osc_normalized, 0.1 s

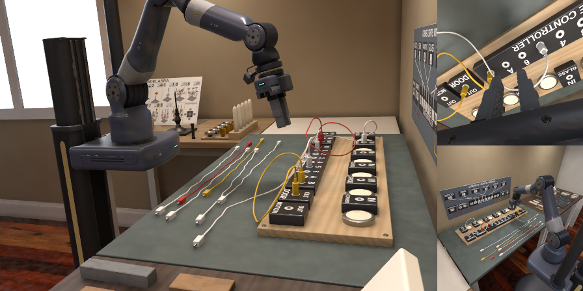R 612 -161 996, 23 -6 -97, 27 96 0, 21. Base. Camera 815 -1194 1187, -34 91 -22, 94 33 -7

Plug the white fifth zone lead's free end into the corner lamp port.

[-0.030, -0.095, -0.023, 0.011, 0.079, 0.148, 0.62, 0.000, 0.000, 0.000]
